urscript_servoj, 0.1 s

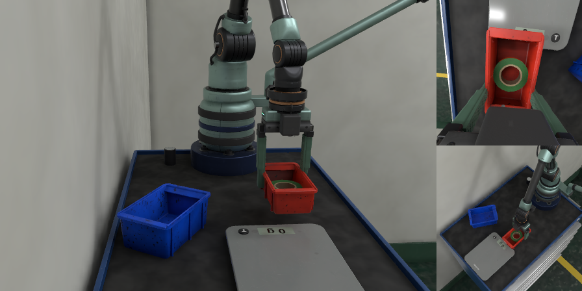R joints -15 11 137 32 14, 282 75 68, 0 0 -100, 1 -100 0, 69. Camera 1042 -117 381, -95 9 -30, 9 100 1
servoj([-0.2593, 0.1849, 2.3978, 0.5584, 0.2464])
rq_move(36)

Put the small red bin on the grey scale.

servoj([-0.2095, 0.3301, 2.1743, 0.6368, 0.1704])
rq_move(68)
